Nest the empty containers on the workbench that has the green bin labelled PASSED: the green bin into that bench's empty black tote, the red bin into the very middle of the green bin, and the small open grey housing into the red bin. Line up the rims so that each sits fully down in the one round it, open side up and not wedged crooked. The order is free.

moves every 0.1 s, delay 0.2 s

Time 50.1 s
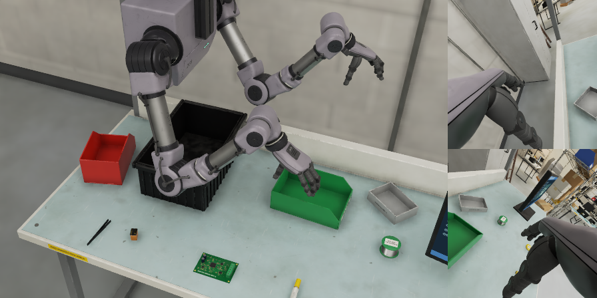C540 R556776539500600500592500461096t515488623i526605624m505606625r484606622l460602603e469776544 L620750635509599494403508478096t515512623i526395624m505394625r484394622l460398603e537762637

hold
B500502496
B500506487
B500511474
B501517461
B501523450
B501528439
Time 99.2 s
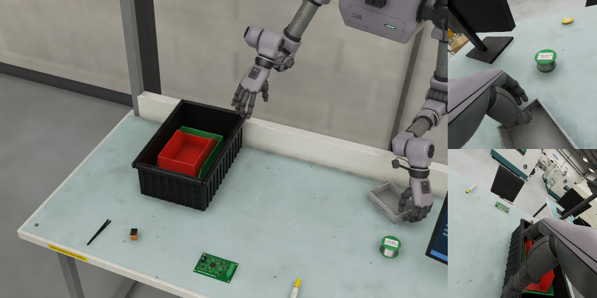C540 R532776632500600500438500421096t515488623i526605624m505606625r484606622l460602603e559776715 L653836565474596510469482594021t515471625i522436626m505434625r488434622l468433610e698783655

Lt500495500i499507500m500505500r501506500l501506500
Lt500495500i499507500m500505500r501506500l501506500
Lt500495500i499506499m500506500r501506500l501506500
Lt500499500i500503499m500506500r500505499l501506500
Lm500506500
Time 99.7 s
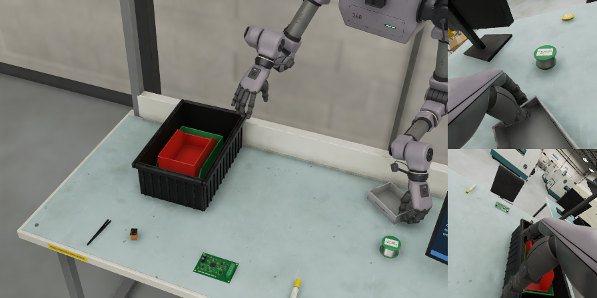C540 R532776632500600500438500421096t515488623i526605624m505606625r484606622l460602603e559776715 L653840565474596510469482594005t515464625i521446627m505443626r489445622l470443610e698783655

Lt501489496i499508497m500502498r500504500l501505500
Lt503472488i499517493m500504496r500505500l501504500
Lt506459477i498525488m500508494
Lt507457474i498527486m500510494r501507496
Lt507458475m500509495r501509496
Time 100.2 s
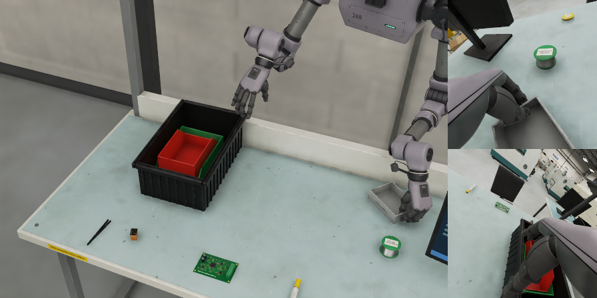C540 R532776632500600500438500421096t515488623i526605624m505606625r484606622l460602603e559776715 L653840565474596510469482594000t515462624i521447626m505448624r489450622l471450610e698783655

hold
Li498527486r501507496
Lr501508496
L500498500
L500489500
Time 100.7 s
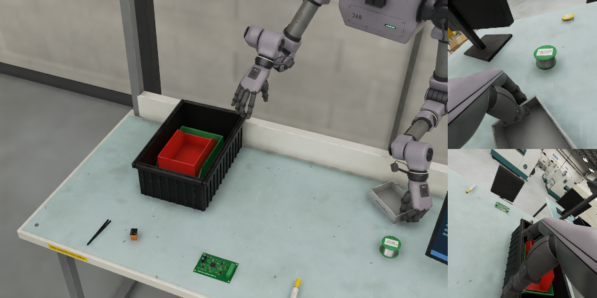C540 R532776632500600500438500421096t515488623i526605624m505606625r484606622l460602603e559776715 L653840565474596510469483594000t515461624i521447626m505448624r489451622l472451610e698783655

L500477499
L500463499
L500455499
L499450498i498528485m500508496
L497448495501499500500
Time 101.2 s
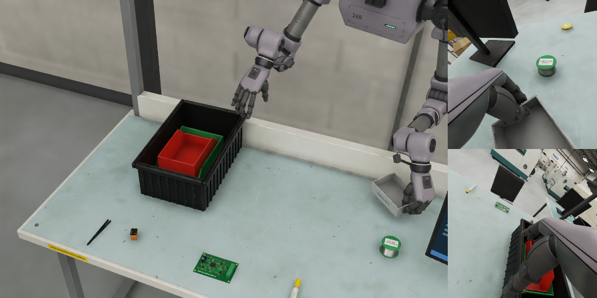C540 R532776632500600500438500421096t515488623i526605624m505606625r484606622l460602603e559776715 L653828565474596509469483594000t515461624i521447626m505448624r489451622l472451610e699783655

L494450489501497500500
L490452481500496500500
L484459471500495500500
L480469464501493500500
L478480461501492500500
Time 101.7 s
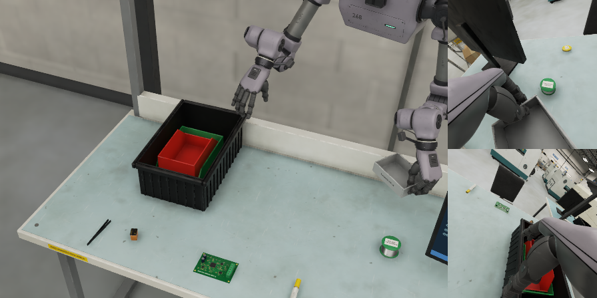C540 R532776632500600500438500421096t515488623i526605624m505606625r484606622l460602603e559776715 L650802559474596508465483592000t515461624i521447626m505448624r489451622l472451610e695783645

L479489462500492500500m500507496r501509495
L483495470500494500500
L489498481500496500500
L495500491
L499500497500499500500
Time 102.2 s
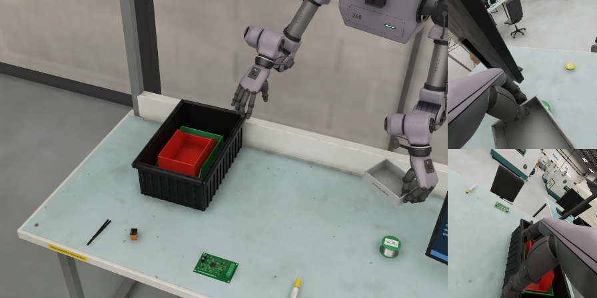C540 R532776632500600500438500421096t515488623i526605624m505606625r484606622l460602603e559776715 L640795541473596505454482587000t515461624i521447626m505448624r489451622l472451610e678780625

hold
hold
Lm500506497
B501499495
B504498487
B507497477
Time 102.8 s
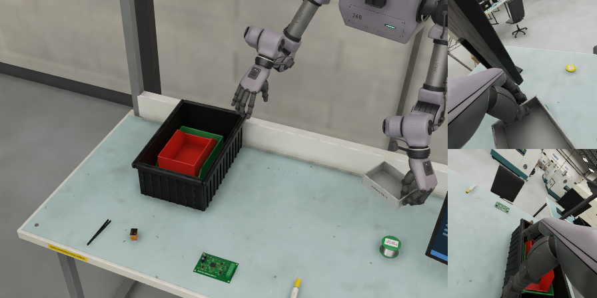C540 R532776632500600500438500421096t515488623i526605624m505606625r484606622l460602603e559776715 L639795539473596505453482586000t515461624i521447626m505448624r489451622l472451610e676779623

B509496468
B511494459
B513493451
B515492443
L499499500 B517491436
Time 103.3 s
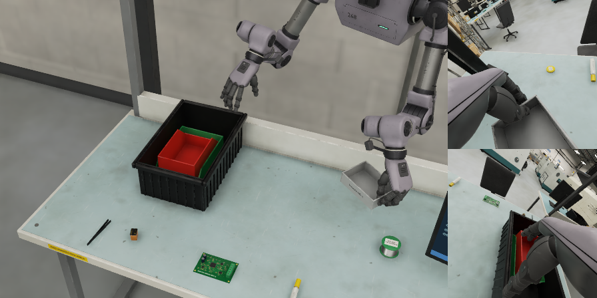C540 R521776643500600499430500429096t515488623i526605624m505606625r484606622l460602603e557776721 L618795539474596508462482591000t515461624i521447626m505448624r489451622l472451610e665779619

B519490431
B520489425
Lt508459475m500505498 B520489423
B521488421
B521488419
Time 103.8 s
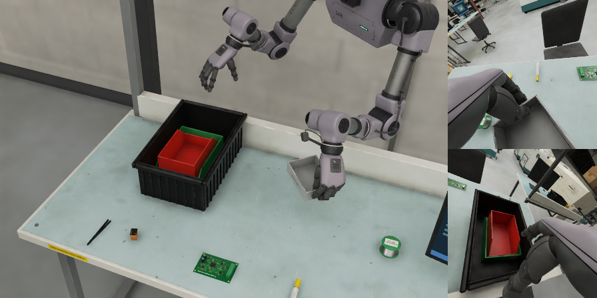C540 R502776672500600499414500449096t515488623i526605624m505606625r484606622l460602603e557776738 L568794547477596514487482598000t515461624i521447626m505448624r489451622l472451610e636779613

B522488418
B522488418
B521488420
B520488424
B519489429
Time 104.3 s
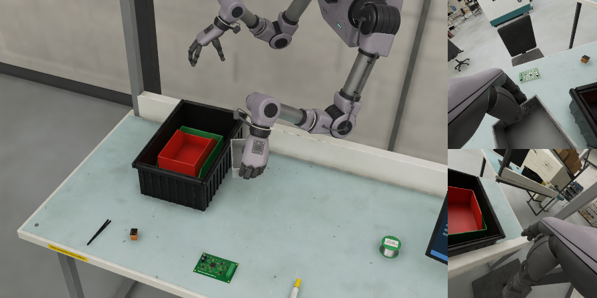C540 R489776712500600499403500477096t515488623i526605624m505606625r484606622l460602603e561776759 L515795573482596521517482597000t515461624i521447626m505448624r489451622l472451610e600779616

B518490433
B516492439
B514493446
B512494455
B510494462
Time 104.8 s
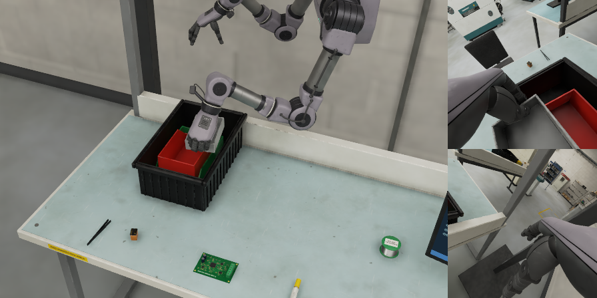C540 R488776748500600499400500502096t515488623i526605624m505606625r484606622l460602603e570776775 L479795606488596524540482590000t515461624i521447626m505448624r489451622l472451610e570779627

Li498529484r501509495 B508496471
B506498481
B503499490
hold
hold
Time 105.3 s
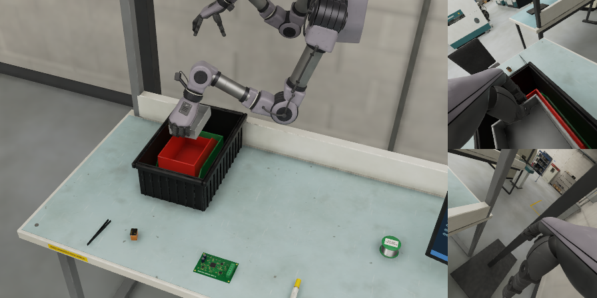C540 R491776763500600499401500513096t515488623i526605624m505606625r484606622l460602603e576776782 L465795624491596526550482585000t515461624i521447626m505448624r489452621l472451610e557779635

hold
hold
hold
L500502500m500504498
L501511502498500502500
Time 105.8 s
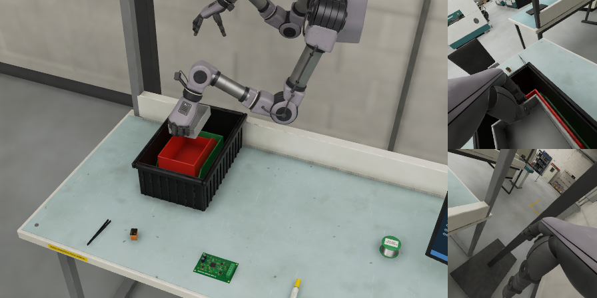C540 R491776763500600500401500513096t515488623i526605624m505606625r484606622l460602603e576776782 L465795624491596526550482584000t515461624i521447626m505448624r489452621l472451610e556779635

L501522504497501505500
L502535504497501504500
L501543501
L500547500
L500548500
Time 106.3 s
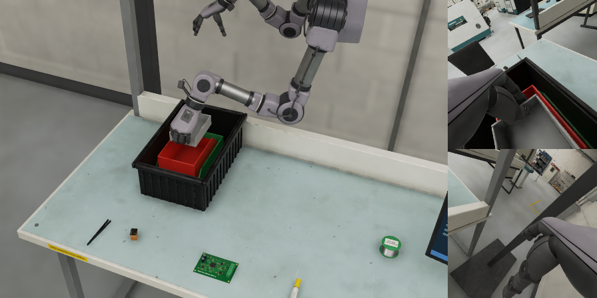C540 R491776763500600500401500513096t515488623i526605624m505606625r484606622l460602603e576776782 L465806625487597522552488585000t515461624i521447626m505448624r489452621l472451610e562781638

L500546500
L500544500t506460476m500504499r501510494
L500535500
L500524500
L500516500
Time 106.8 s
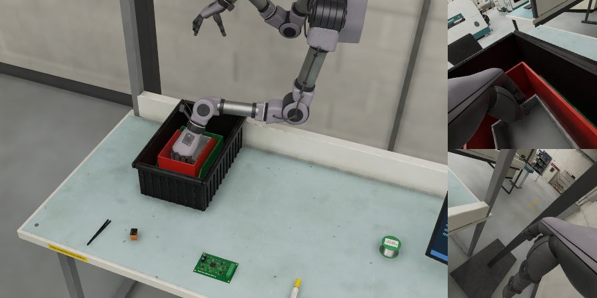C540 R491776763500600500401500513096t515488623i526605624m505606625r484606622l460602603e576776782 L465831625487597522552488585000t515461624i521447626m505448625r489452621l472451610e567783639

L500510500
L500505500
hold
L500501500
hold
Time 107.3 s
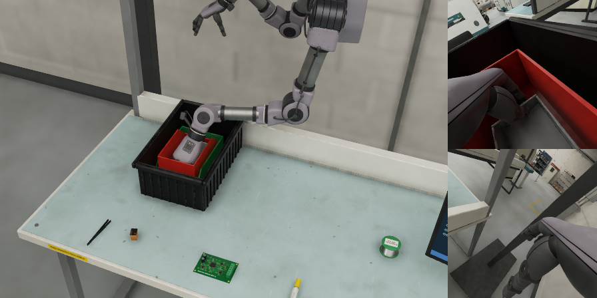C540 R491776763500600500401500513096t515488623i526605624m505606625r484606622l460602603e576776782 L465837625486597522552488585000t515461624i521447626m505449625r489452621l472451610e567783639

L500501500500500500500t505468484i498523489m500502499r501507496
Lt501488496i499508497m500501500r500502499
Lt500501500i500499500m500499500r500499500
L500500500l500499500
Li500499500m500499500r500499500l500498500
Lt500500499i500499500m500499500r500499500
L500499500t500502500i500497500m500496500r500497500l499496500
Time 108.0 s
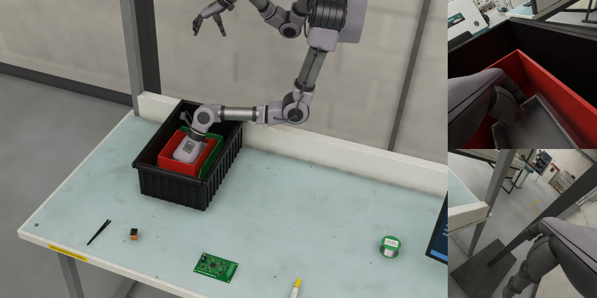C540 R491776763500600500401500513096t515488623i526605624m505606625r484606622l460602603e576776782 L465837625486597522552488585002t515464624i521446626m505448625r489451621l472451610e567783639

L500491500t500506500i501492499m500493500r499492500l498492500
L500481500t500506500i501492499m500493500r499492500l497486501
L500469500t500503500i500495499r499492500l498491500
L500461500t500499500i500499500
L500457500i500501500r500497500
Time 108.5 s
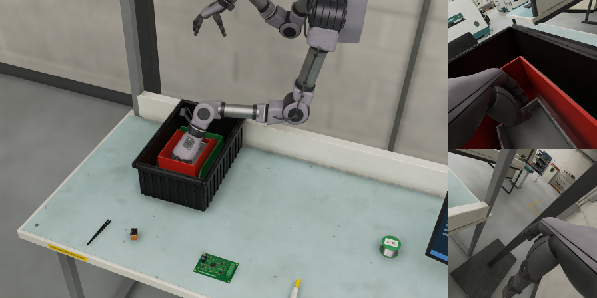C540 R491776763500600500401500513096t515488623i526605624m505606625r484606622l460602603e576776782 L465831625486597522552488585015t515469624i522438625m505440625r488443621l469439610e567783639

L500461500
L499470500
L499480500
L500490500
hold
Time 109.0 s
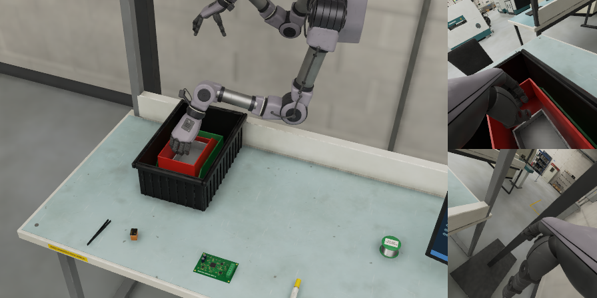C540 R491776763500600500401500513096t515488623i526605624m505606625r484606622l460602603e576776782 L465813625486597522552488585014t515467624i522438625m505439625r488439621l469438610e565782639

hold
hold
L501489500t500504500i500497500m500496500r500496500l499496500
L503477500499501501500t500507500i501493500m500492500r499493500l498493500
L509465501498503502500t500510500i501490500m500490500r499490500l498492500
L519461503497506502500t500511500i501489500m500489500r499489500l498490500
